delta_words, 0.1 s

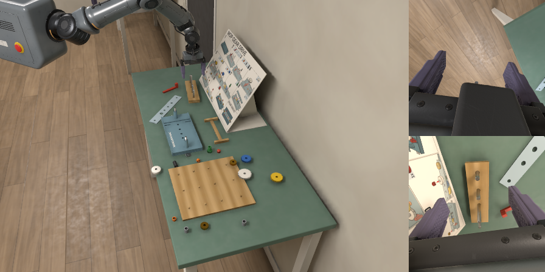R -57 905 1547, 0 100 0, -96 0 -27, 94. L -557 695 1894, 0 100 0, 90 0 -43, 94. Base. Camera 1067, 0 65 76, 100 0 0

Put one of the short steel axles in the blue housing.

R left 1 down 6 near 1 tipaway 0 close 40 L right 0 B500500500
